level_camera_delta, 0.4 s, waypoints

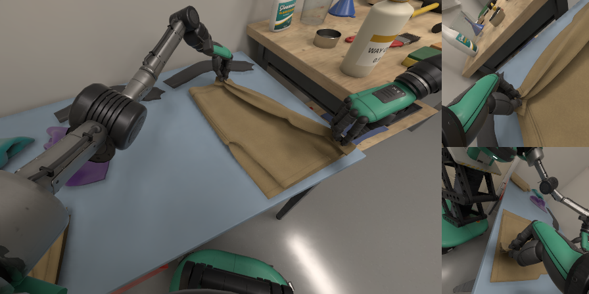R 284 332 251, -15 99 -4, -96 -16 -21, 0, tips 14 35 124, 21 48 125, 4 51 126, -13 48 122, -28 49 110. L -13 360 578, -4 100 5, -88 -1 -48, 0, tips 18 -43 124, 22 -56 127, 4 -48 126, -12 -47 122, -27 -48 110. Base. Head 12 42. Camera 1205, -4 81 58, 100 4 0

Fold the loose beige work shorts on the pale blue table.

R505520501501500498500t508545474i496476487m501485492r500500499l500501500 L501510503500501500500t503459474i497530485m502514492r500499500l500499500 B500500500 E500500
